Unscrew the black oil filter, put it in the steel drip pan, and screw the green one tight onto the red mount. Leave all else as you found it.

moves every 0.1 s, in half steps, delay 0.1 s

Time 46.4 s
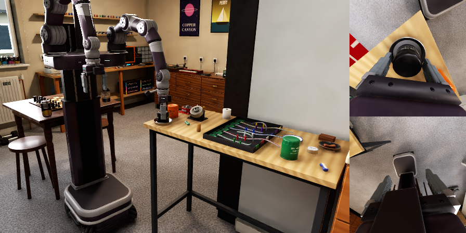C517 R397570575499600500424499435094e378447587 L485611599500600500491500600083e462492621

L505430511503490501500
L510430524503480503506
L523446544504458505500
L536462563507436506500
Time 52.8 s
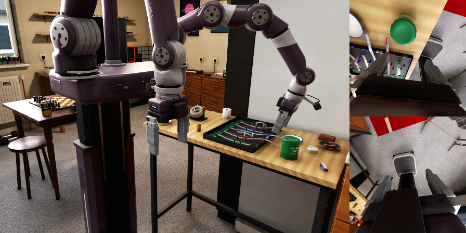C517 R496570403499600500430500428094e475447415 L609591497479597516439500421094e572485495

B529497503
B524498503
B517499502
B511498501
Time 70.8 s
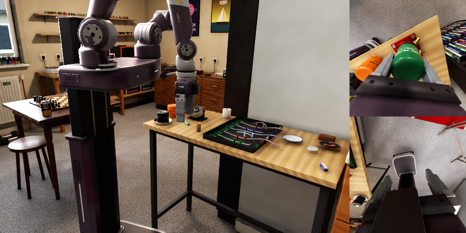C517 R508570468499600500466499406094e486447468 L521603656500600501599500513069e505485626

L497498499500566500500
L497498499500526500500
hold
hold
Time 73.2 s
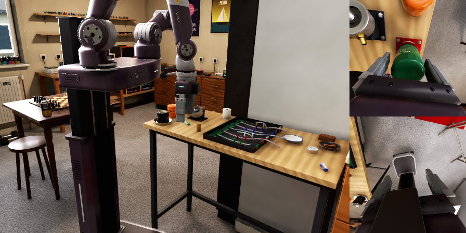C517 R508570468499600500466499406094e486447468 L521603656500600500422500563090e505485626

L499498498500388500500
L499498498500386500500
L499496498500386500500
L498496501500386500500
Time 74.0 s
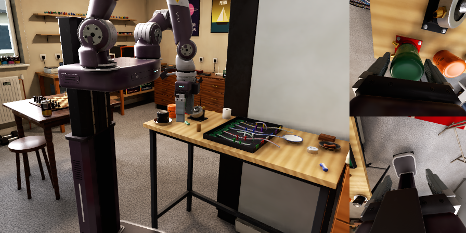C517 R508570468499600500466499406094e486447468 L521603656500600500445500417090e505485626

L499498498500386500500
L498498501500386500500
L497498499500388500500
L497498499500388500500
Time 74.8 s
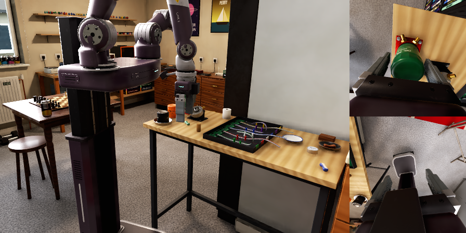C517 R508570468499600500466499406094e486447468 L521603656500600500575500434090e505485625

L497498499500500500460
L497498499500500500460
L499498498500500500460
L499498498500500500490
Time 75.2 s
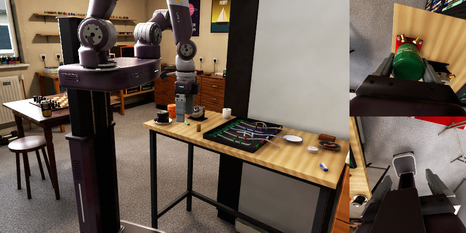C517 R508570468499600500466499406094e486447468 L521603656500600500576500435069e505485625

L499498498500508500490
L499498498500548500490
L499498498500588500500
L499498498500608500500
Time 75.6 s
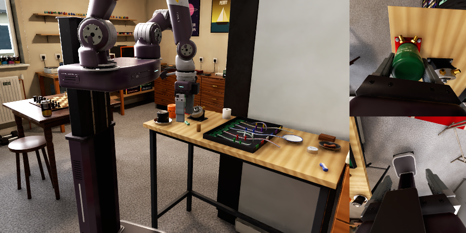C517 R508570468499600500466499406094e486447468 L521603656500600500559500419069e505485625

L499498498499612498500
L499498498499614498500
L498498496499614498500
L498498496499614498500
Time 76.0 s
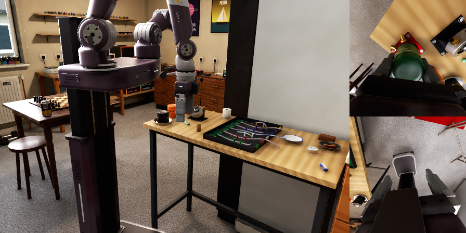C517 R508570468499600500466499406094e486447468 L521603657500600500481500402069e505485625

L498498496500614500500
L498498496500614500500
L498498496500614500500
L498498494500612500500
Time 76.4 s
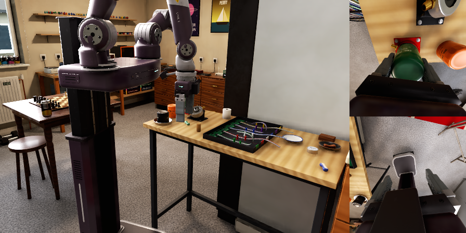C517 R508570468499600500466499406094e486447468 L521603657500600500414500448069e504486625

L498498494499614498500
L498498494499614498500
L498498494499614498500
L498498494499614498500
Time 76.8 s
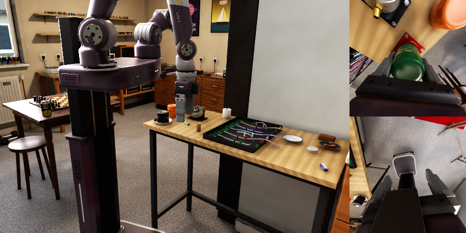C517 R508570468499600500466499406094e486447468 L521603657500600500404500529069e505486625

L496498495499612498500
L496498495499612498500
L496498495499612498500
L496498495499614498500
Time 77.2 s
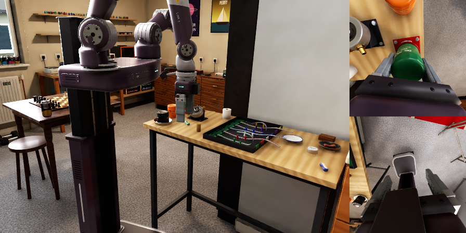C517 R508570468499600500466499406094e486447468 L521603657500600500448500585069e505486625

L496498495499614498500
L496498495500614500500
L496498495500612500500
L497498497500612500500
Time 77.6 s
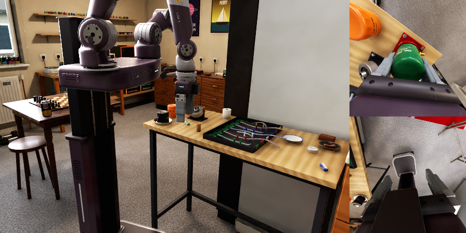C517 R508570468499600500466499406094e486447468 L521603657500600500539500592069e505486625

L497498497500614500500
L497498497500614500500
L497498497500614500500
L497498497500612500500
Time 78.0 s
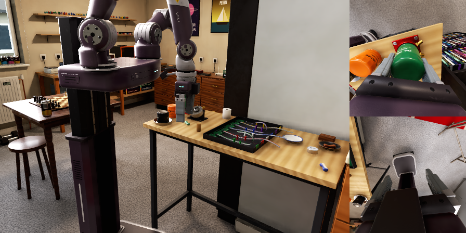C517 R508570468499600500466499406094e486447468 L521603656500600500594500533069e505486625

L497498497500606500500
L497498497500568500500
hold
L497498497500504500500
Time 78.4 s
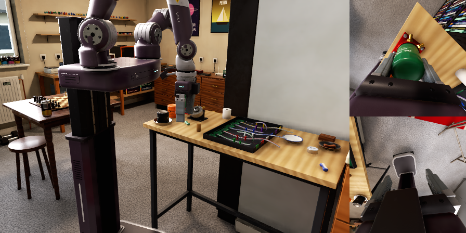C517 R508570468499600500466499406094e486447468 L521604656500600500596500473069e505486625

hold
hold
L497498497500500500521
hold
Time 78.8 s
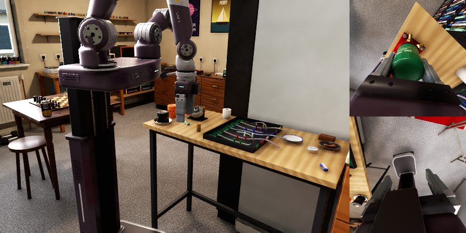C517 R508570468499600500466499406094e486447468 L521604656500600500596500473069e504486625

hold
hold
L500496500500490500500
L500498500500452500500
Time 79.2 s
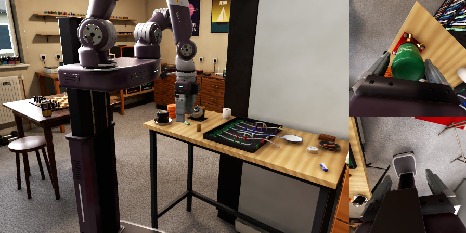C517 R508570468499600500466499406094e486447468 L521604656500600500596501473090e504486625

L500498500500412500500
L497498499500390500500
L497498499500386500500
L497498497500386500500
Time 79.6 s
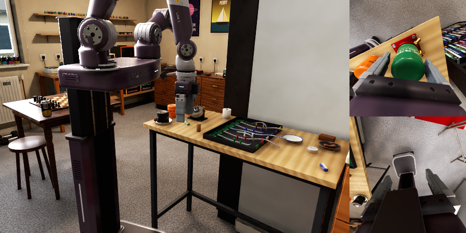C517 R508570468499600500466499406094e486447468 L521604656500600500597500526090e504486625

L499498498500388500500
L499496498500388500500
L499498498500388500500
L497498499501386502500
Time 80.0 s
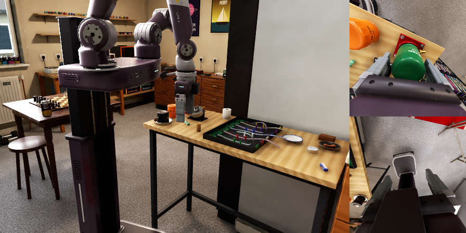C517 R508570468499600500466499406094e486447468 L521603656500600500536500593090e504486625

L497498499498386501500
L499498498500386500500
L499498498500386500500
L499498498500388500500
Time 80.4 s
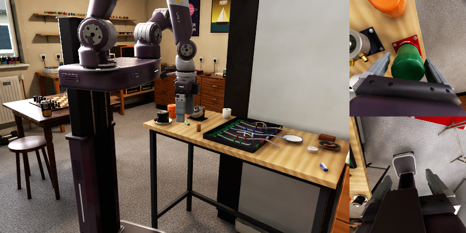C517 R508570468499600500466499406094e486447468 L521604656500600500455500589090e504486625

L497496499500386500500
L497498499500386500500
L497498499500388500500
L499498498500386500500
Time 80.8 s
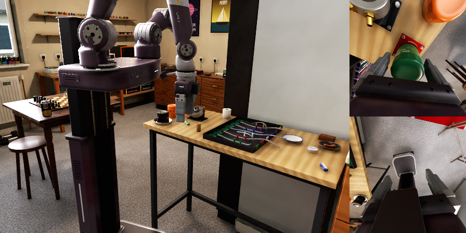C517 R508570468499600500466499406094e486447468 L521603656500600500407500536090e504486625

L499498498500386500500
L499498498500386500500
L497498497500388500500
L497498499500386500500
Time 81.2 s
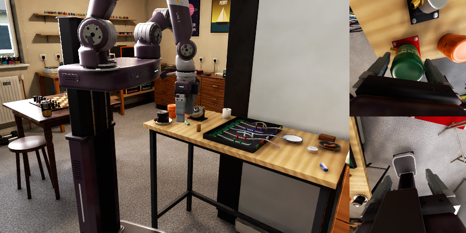C517 R508570468499600500466499406094e486447468 L521604656500600500411500455090e504486625

L497498499500386500500
L499498498500388500500
L499498498500388500500
L499498498500386500500
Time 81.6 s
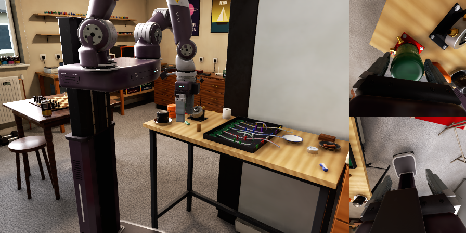C517 R508570468499600500466499406094e486447468 L521604656500600500473500404090e504486625

L497498499500388500500
L497496499500388500500
L497496499501394502500
L497498499501432502500
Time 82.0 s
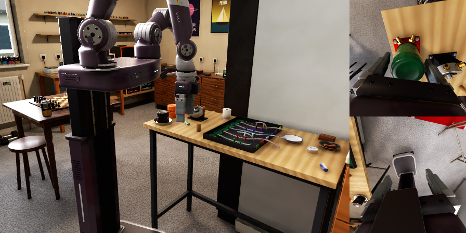C517 R508570468499600500466499406094e486447468 L521603656500600500562500421090e504486625

hold
L499498498502496499500
L499498498502500499460
L499498498500500500460
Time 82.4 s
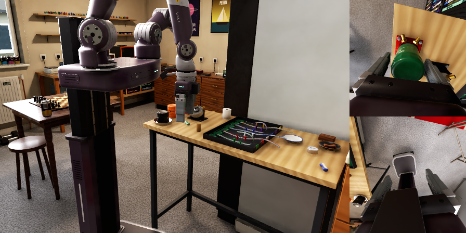C517 R508570468499600500466499406094e486447468 L521603656500600501576500435089e504486625

L497498499500500500460
L499498498500500500490
L499498498500508500490
L499498498500548500490
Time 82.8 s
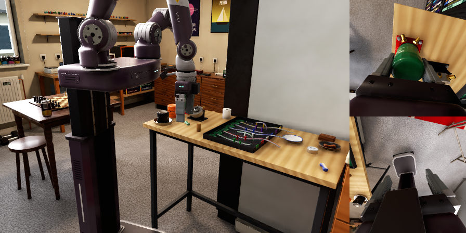C517 R508570468499600500466499406094e486447468 L521603656500600500576500435069e504486625

L499498498500590500500
L499498498500608500500
L499498498499612498500
L498498496499614498500
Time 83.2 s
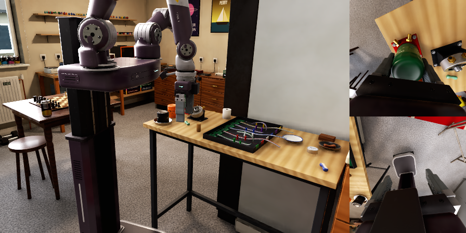C517 R508570468499600500466499406094e486447468 L521604657500600501523501403069e504486624

L498498496500614500500
L498498496500614500500
L498498496500614500500
L498498496500614500500
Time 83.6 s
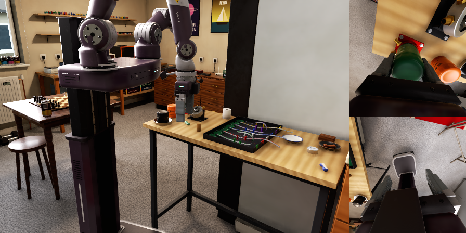C517 R508570468499600500466499406094e486447468 L521604657500600500443500418069e504486624

L498498496500614500500
L498498494500614500500
L498498494500612500500
L498498494500612500500
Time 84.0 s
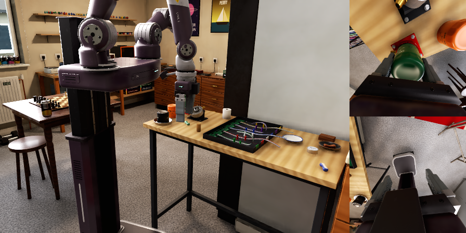C517 R508570468499600500466499406094e486447468 L521604657500600500401500488069e504486625

L498498494500614500500
L498498494500614500500
L496498495499614498500
L496498495499614498500
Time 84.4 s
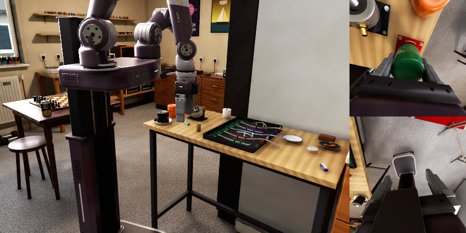C517 R508570468499600500466499406094e486447468 L521604657500600500425500566069e504487624

L496498495499612498500
L496498495500612500500
L496498495500614500500
L496498495500614500500
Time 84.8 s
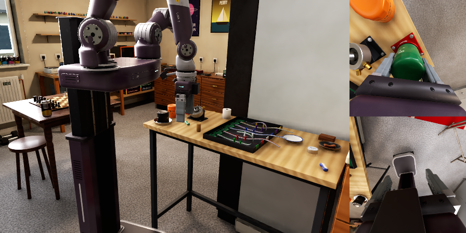C517 R508570468499600500466499406094e486447468 L521604657500600500498500600069e504487624

L496498495500612500500
L497498497500614500500
L497498497500614500500
L497498497500614500500
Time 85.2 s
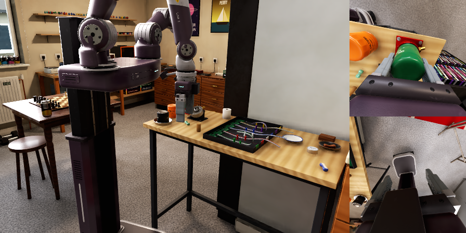C517 R508570468499600500466499406094e486447468 L521604657500600500573500569069e504487624

L497498497500614500500
L497498497500614500500
L497498497499606498500
L497498497499566498500
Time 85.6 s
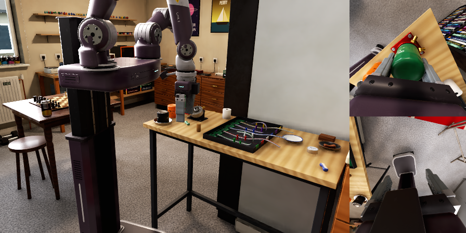C517 R508570468499600500466499406094e486447468 L521604657499600500600500502069e504487624

L497498497500524500500
hold
hold
L497498497500500500521
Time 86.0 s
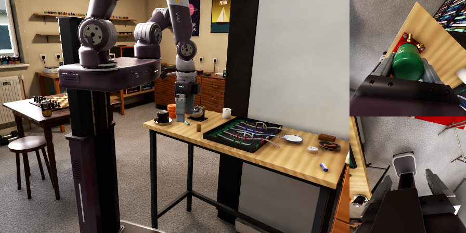C517 R508570468499600500466499406094e486447468 L521604657500600500596501473069e504487624

hold
hold
hold
L500498500500492500500
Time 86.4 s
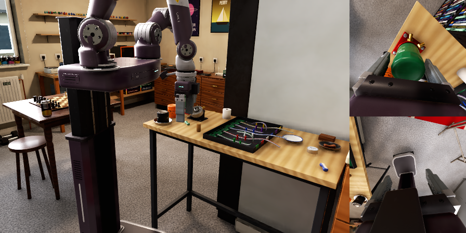C517 R508570468499600500466499406094e486447468 L521604656499600500596501473090e504487624

L500498500500454500500
L499498498500412500500
L497498499500390500500
L497496499500386500500
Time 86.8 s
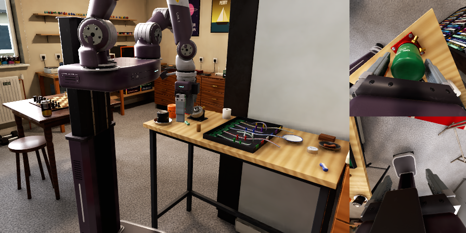C517 R508570468499600500466499406094e486447468 L521604656499600500599501515090e504487624

L497496499500386500500
L499498498500388500500
L499498498500386500500
L499498498501386502500
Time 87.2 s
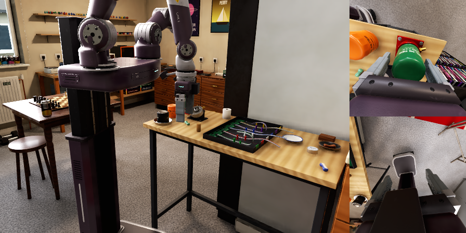C517 R508570468499600500466499406094e486447468 L521604656500600500563500578090e504487624

L497498499501386502500
L497498499500388500500
L498498501500388500500
L500498500500386500500
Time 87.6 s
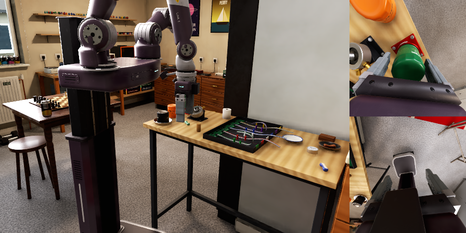C517 R508570468499600500466499406094e486447468 L521604656500600500485500599090e504487624

Re499500503 L499498498500386500500e503498507
L499498498500386500500
L497498497500388500500
L497498497500388500500
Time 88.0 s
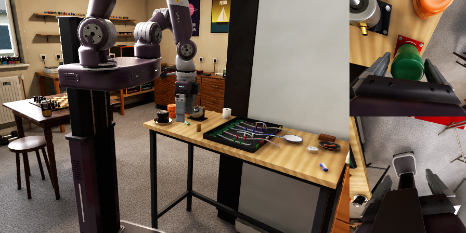C517 R508570468499600500466499406094e486447468 L521604657500600500411500545090e504486625

L498498496500388500500
L499498498500386500500
L499496498500386500500
L497496499500388500500
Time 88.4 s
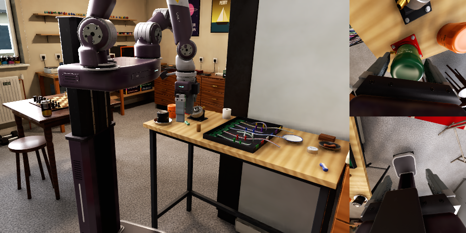C517 R508570468499600500466499406094e486447468 L521604656500600500406500465090e504486625

L497498499500388500500
L497498499500386500500
L499498498500386500500
L500498500500386500500
